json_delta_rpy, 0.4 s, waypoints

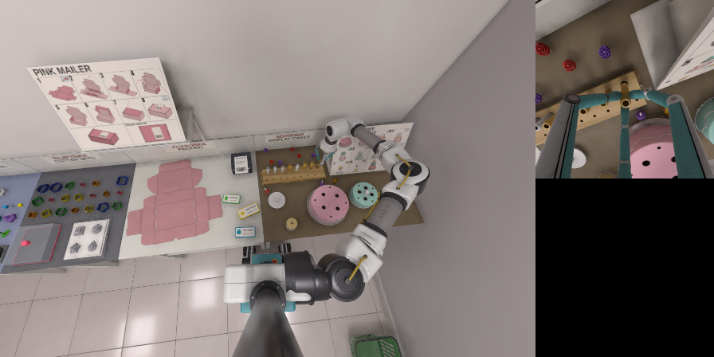R 612 -329 108, 0 0 -100, -75 -67 0, 12, tips 0 -11 199, 12 7 199, -11 6 199. Base. Camera 52 -11 1103, 42 -1 -91, -3 -100 0

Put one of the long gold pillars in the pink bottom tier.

{"arm": {"position": {"x": -134.3, "y": -26.9, "z": 67.9}, "rotation": {"roll": 0.0, "pitch": 0.1, "yaw": -0.1}, "grip": 0.00, "thumb": {"thumb_x": 0.0, "thumb_y": 15.5, "thumb_z": -5.5}, "index": {"index_x": -20.3, "index_y": -12.3, "index_z": -8.6}, "middle": {"middle_x": 20.8, "middle_y": -11.7, "middle_z": -8.5}}, "base": {"forward": 0.0, "left": 0.1, "turn_left": 0.0}}
